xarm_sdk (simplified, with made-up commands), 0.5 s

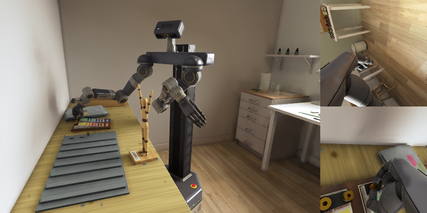R 502 -476 49, 0 0 -100, 24 -97 -1, 3, tips 17 34 106, 18 60 108, 7 44 65, -10 40 59, -21 40 53. L 199 341 186, -70 29 -65, -58 -76 29, 96, tips 15 12 123, 21 -106 124, 4 -106 125, -13 -107 122, -28 -104 102. Base. Camera 1057 883 533, -70 -66 -27, -69 72 1
right.set_servo_cartesian([501.8, -476.3, 48.9, -179.7, 0.1, 14.1])
right.set_gripper_position(23)
right.move_thumb(16.6, 34.0, 105.9)
right.move_index(18.2, 59.6, 107.8)
right.move_middle(6.5, 43.8, 65.2)
right.move_ring(-9.6, 40.1, 58.8)
right.move_little(-21.4, 40.5, 53.3)
left.set_servo_cartesian([198.9, 341.5, 185.6, 156.0, 44.5, -54.7])
left.set_gripper_position(850)
left.move_thumb(15.0, 12.0, 123.1)
left.move_index(21.1, -105.7, 124.2)
left.move_middle(4.0, -106.2, 125.3)
left.move_ring(-12.6, -106.9, 121.5)
left.move_little(-28.2, -104.4, 102.2)
base.move(0.0, 0.0, 0.0)

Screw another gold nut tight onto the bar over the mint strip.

right.set_servo_cartesian([503.1, -476.2, 49.5, -179.8, 0.1, 25.6])
right.set_gripper_position(64)
right.move_thumb(17.2, 30.5, 106.3)
right.move_index(17.1, 63.1, 108.0)
right.move_middle(6.5, 43.8, 66.2)
right.move_ring(-9.6, 40.1, 59.8)
right.move_little(-21.4, 39.5, 54.2)
left.set_servo_cartesian([199.1, 341.5, 185.6, 155.9, 44.5, -54.8])
base.move(0.1, 0.0, 0.0)
